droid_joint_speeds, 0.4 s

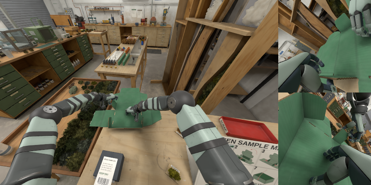R joints 105 -10 21 72 -9 -7 -47, 553 67 14, 1 -1 -100, 49 87 0, 64, tips 13 3 105, 17 80 105, 3 79 105, -11 81 102. L joints 93 33 47 57 1 -25 -81, 671 218 52, 16 -14 -98, -69 69 -21, 22, tips 14 -15 91, 13 -63 91, 5 -37 63, -8 -34 56. Torso joints 806. Base. Head 0 43. Camera 135 4 664, 73 0 -68, 0 -100 0

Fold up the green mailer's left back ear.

[0.00, 0.00, 0.00, 0.00, 0.00, 0.00, 0.00, 0.14, 0.000, 0.000, 0.000, 0.000, 0.000, 0.000, 0.000, 0.000, 0.000, 0.000, 0.000, 0.000, -0.07, -0.25, 0.03, 0.03, 0.01, 0.25, 0.12, 0.73, 0.000, 0.000, 0.000, 0.000, 0.000, 0.000, 0.000, 0.000, 0.000, 0.000, 0.000, 0.000, 0.000, 0.000, 0.000, 0.000, 0.00, 0.00]
